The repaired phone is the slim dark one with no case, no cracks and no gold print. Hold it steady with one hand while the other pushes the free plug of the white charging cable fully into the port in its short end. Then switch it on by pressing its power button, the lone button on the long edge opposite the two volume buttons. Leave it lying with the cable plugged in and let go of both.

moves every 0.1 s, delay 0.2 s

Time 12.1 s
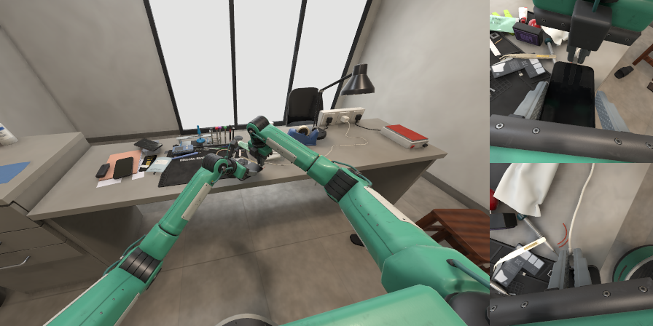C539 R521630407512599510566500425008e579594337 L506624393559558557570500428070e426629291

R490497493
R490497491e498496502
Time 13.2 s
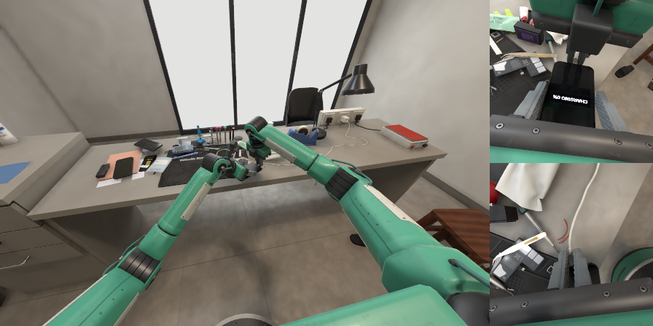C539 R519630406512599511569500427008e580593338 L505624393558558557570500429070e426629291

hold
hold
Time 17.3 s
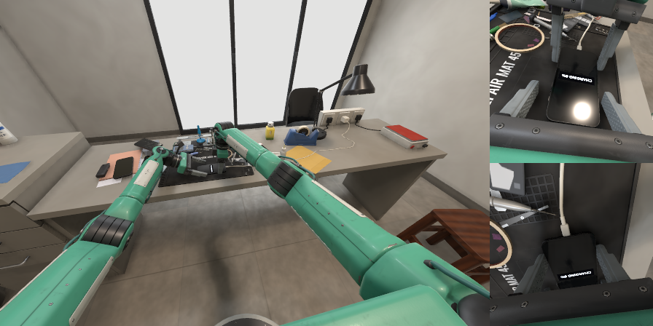C539 R467640411480598495523500403070e533587338 L451637409584550522525500403092e409607303

R501499498
L500498500
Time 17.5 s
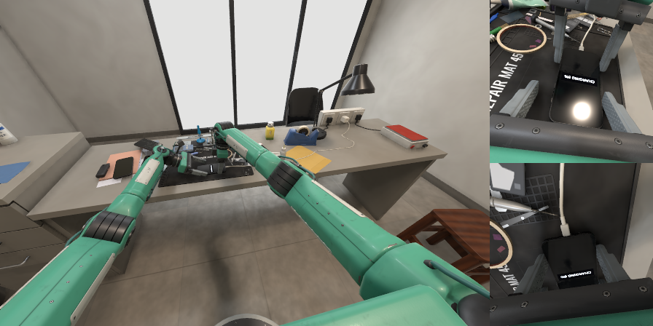C539 R467640411480598495523500403070e533587337 L451637410584550521525500403093e410605305

hold
hold
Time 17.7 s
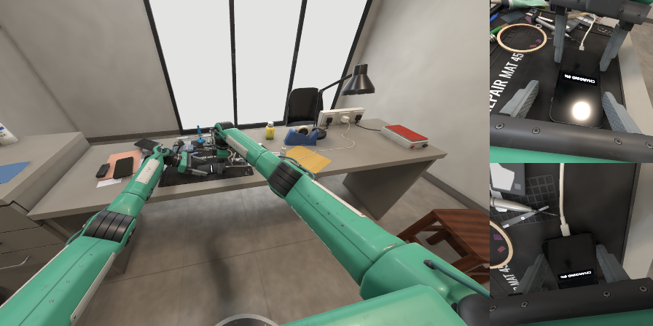C539 R467640411480598495523500403070e533587338 L451637410584550521525500403093e410604305

hold
hold
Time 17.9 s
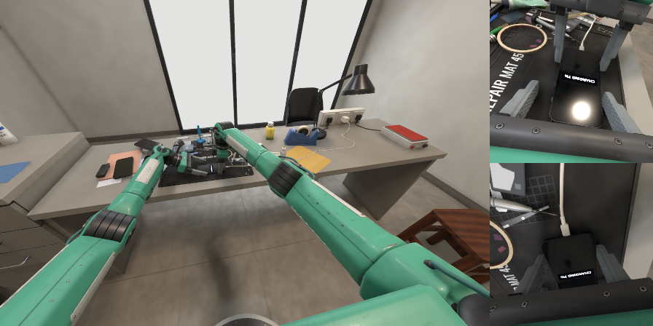C539 R467640411480598495523500403070e533587337 L450637410584550521525500403093e410604305

hold
hold
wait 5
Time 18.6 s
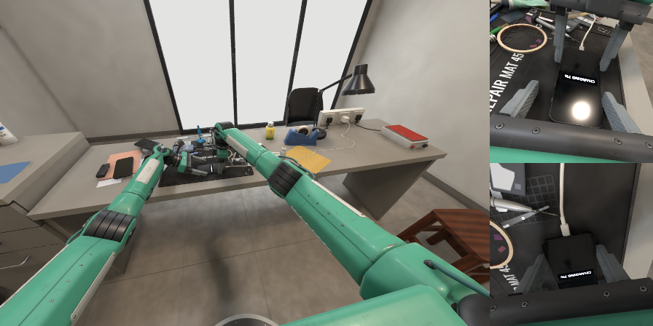C539 R467640411480598495523500403070e533587338 L451637410584550521525500403093e410604305

hold
hold
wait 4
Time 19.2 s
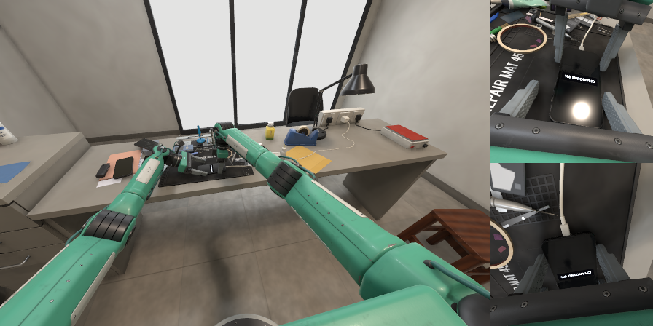C539 R467640411480598495523500403070e533587337 L451637410584550521525500403093e410604305

hold
hold
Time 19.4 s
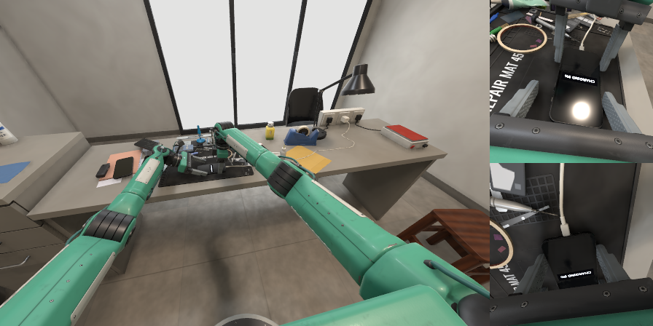C539 R467640411480598495523500403070e533587337 L451637410584550521525500403093e410604305

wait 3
L502498493
R501500498500499500521 L503497486
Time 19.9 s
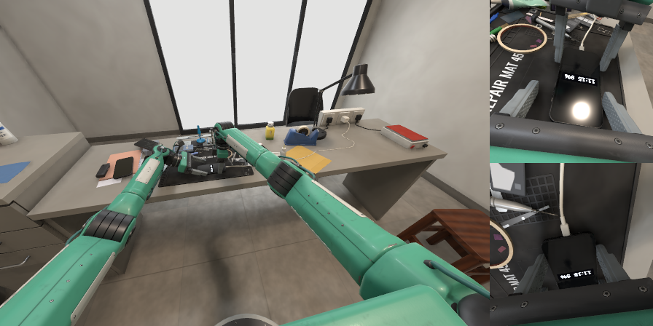C539 R467640411480598495523500403070e533587337 L451637410584550521525500403093e410604305

L502498488e498513492
Le504503500
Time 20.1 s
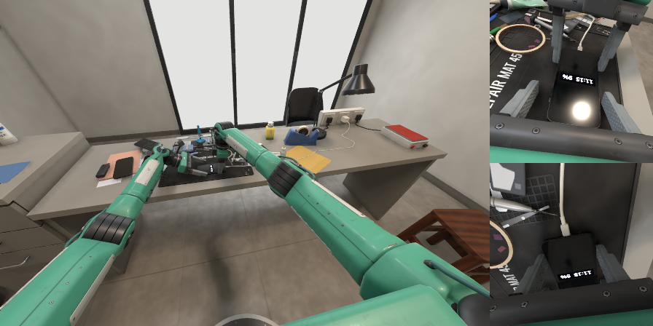C539 R467640411480598495523500403070e533587337 L451637409584550522525500403092e409606304

hold
R501497498 L502497499
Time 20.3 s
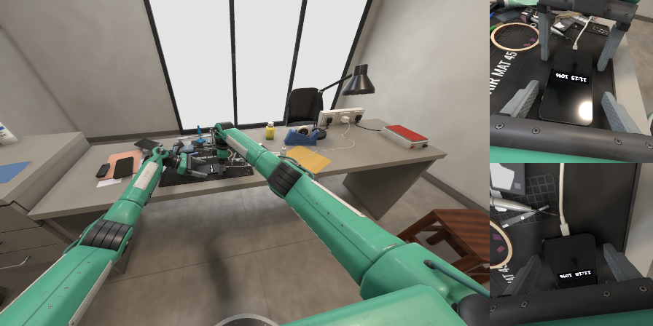C539 R467640411480598495523500403091e533587338 L451637407584550522525500403092e408610301

R501488498 L501488499
R502478497 L500478498
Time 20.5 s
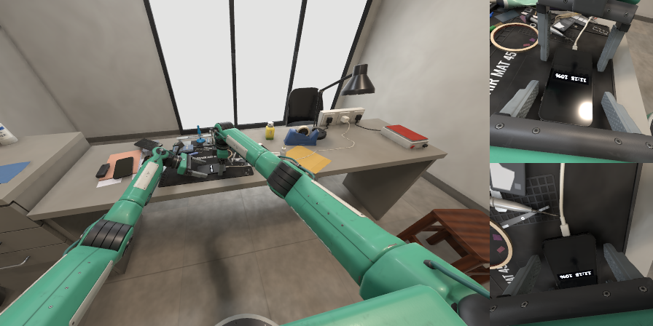C539 R467640411480598495523500403091e533587337 L451637407584550522525500403092e408610301

R506468489 L497468493
R511463480e524510503 L494463485
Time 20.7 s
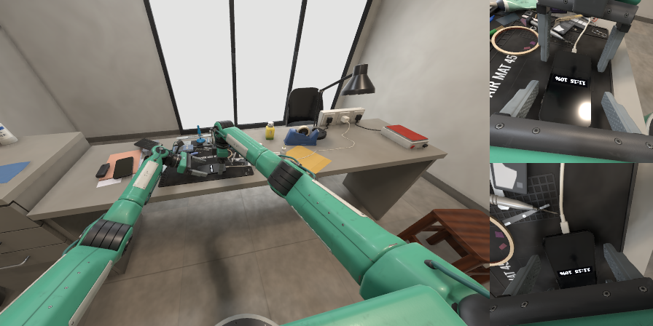C539 R467638411480598495523500403091e534587338 L451634407584550522525500403092e408610301

R517467470 L495467474
R521475463 L499475464
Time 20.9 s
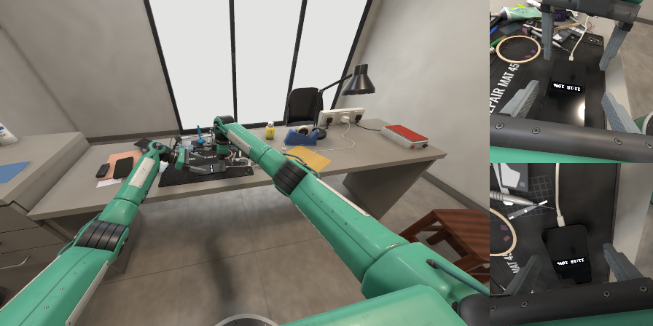C539 R469630408480598495523500403091e537587339 L450627405584550522525500403092e406609300

R523479460 L501480459
R521480462e535508500 L501482461
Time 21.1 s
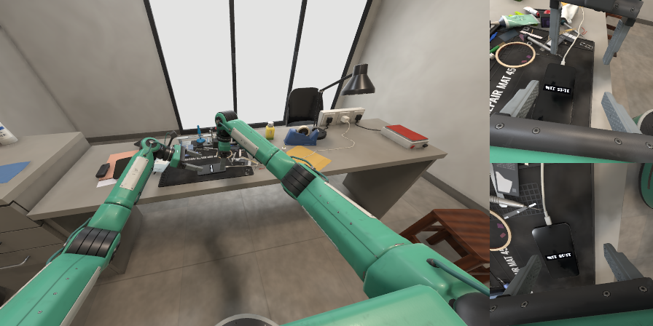C539 R472624401480598496523501403091e545591339 L449620399584550522525500403092e401611297

R513487476e524498502 L501489475
R506495490e508498501
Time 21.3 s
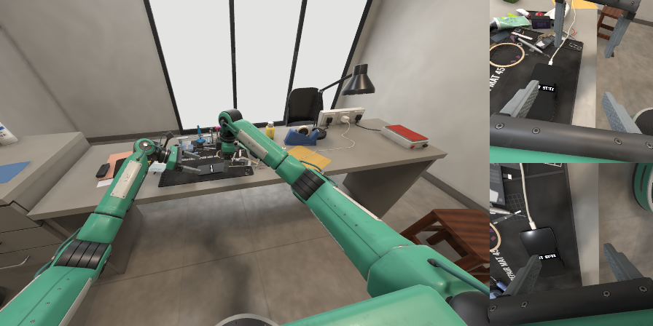C539 R477619393480598496523501403091e553596339 L449616390583550522525501403092e395616291

R501500498
hold
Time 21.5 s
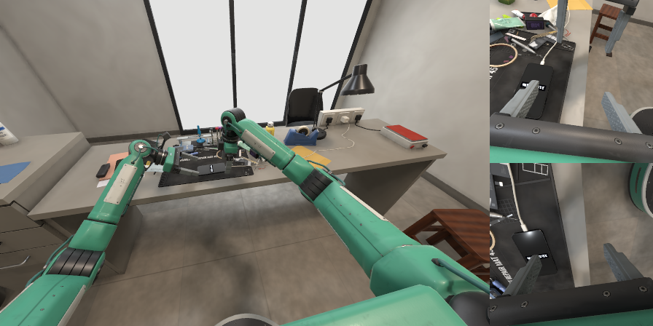C539 R479617390480598496523501403091e559596339 L450614386584550522525501403092e392618288

hold
L501498498
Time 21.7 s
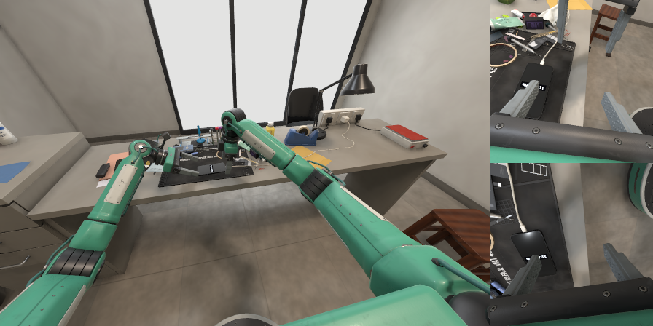C539 R479617389480598495523500403091e560596339 L450615386584550522525500403092e393618287

hold
R501499499
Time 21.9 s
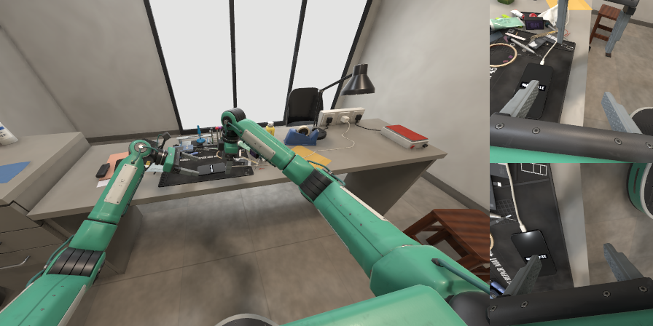C539 R479617389480598495523500403091e560596339 L450614386584550522525500403092e393618287

hold
hold
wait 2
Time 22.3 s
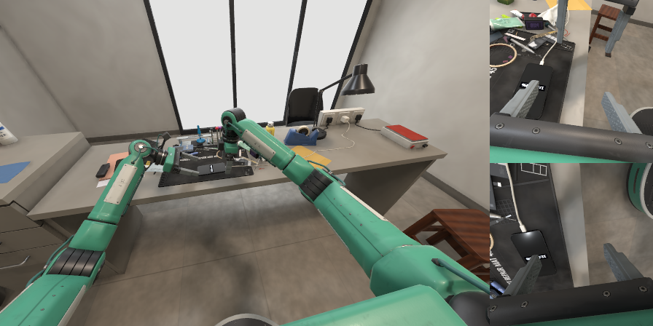C539 R479617389480598495524500403091e560596339 L450614386584550522525500403092e393618287

hold
hold
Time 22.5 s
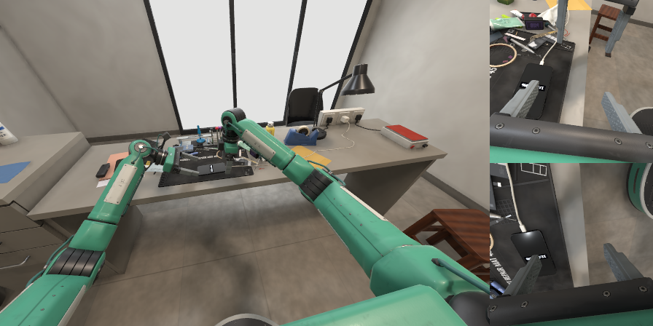C539 R479617389480598495524500403091e560596339 L450614386584550522525500403092e393618287

hold
hold
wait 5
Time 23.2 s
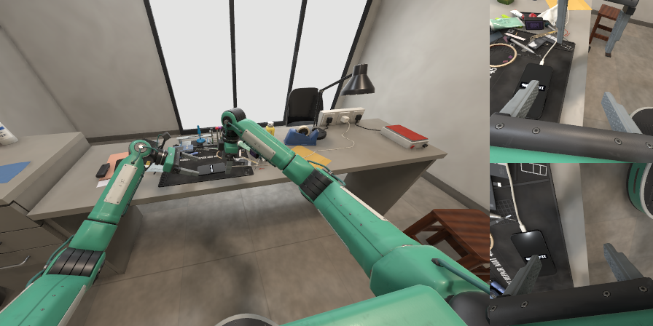C539 R479617389480598495524500403091e560596339 L450614386584550522525500403092e393618287

hold
hold
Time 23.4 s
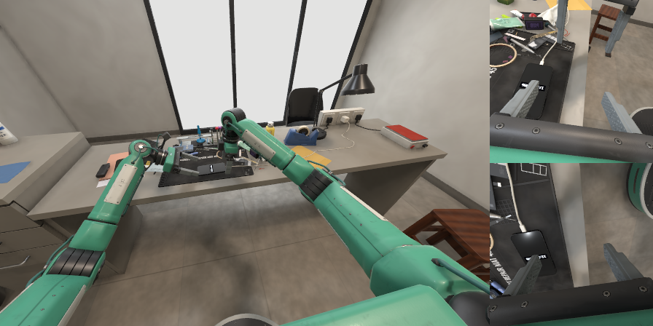C539 R479617389480598495524500403091e560596339 L450614386584550522525500403092e393618287

hold
hold
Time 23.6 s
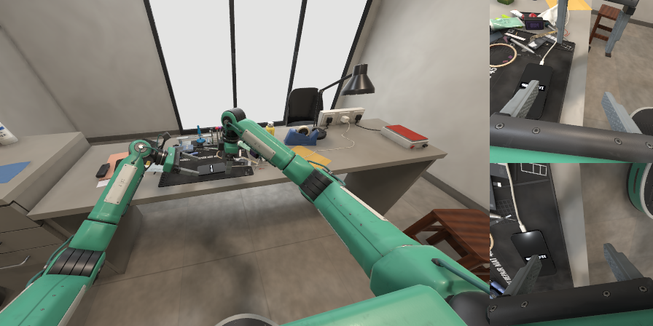C539 R479617389480598495524500403091e560596339 L450614386584550522525500403092e393618287

done
